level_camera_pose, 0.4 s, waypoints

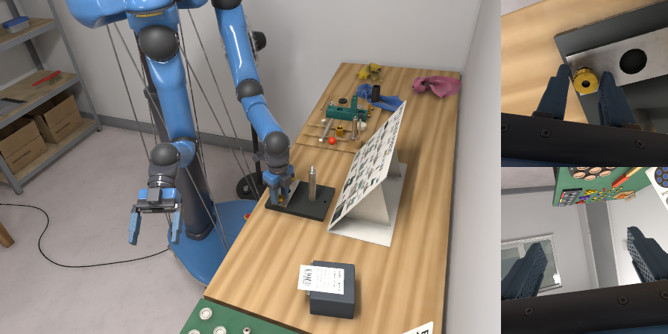R -297 679 620, -6 42 -90, 100 0 -7, 94. L 12 887 961, -1 100 2, 78 -1 62, 35. Base. Camera 1717, -6 61 79, 100 10 0
R426670405494542410600500493094 L503722490499600502578499562035 B500500500

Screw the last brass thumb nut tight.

L503722490499600502503498600035
